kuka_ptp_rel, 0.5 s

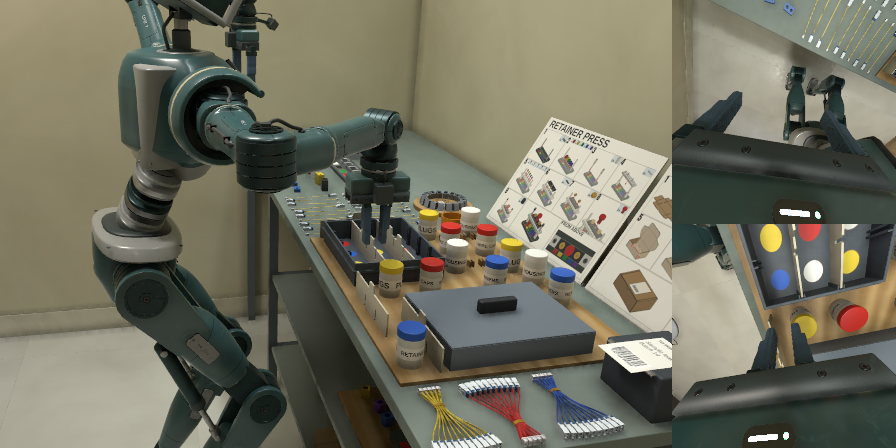R joints 87 97 -86 130 -89 91 -48, 294 -392 119, 0 0 -100, 99 -16 0, 21. L joints 13 128 26 132 -37 90 -134, 240 258 325, 0 0 -100, 0 -100 0, 110. Torso joints 346. Base. Camera -271 -1431 566, 40 85 -34, 91 -41 4

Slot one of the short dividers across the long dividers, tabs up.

R: PTP_REL {A1 2.50, A2 12.96, A3 -3.47, A4 -4.96, A5 -0.90, A6 -0.55, A7 -17.94}
L: PTP_REL {A1 0.00, A2 0.11, A3 0.11, A4 -0.20, A5 0.15, A6 0.14, A7 -0.07}
SET_torso({t1 -1.2})
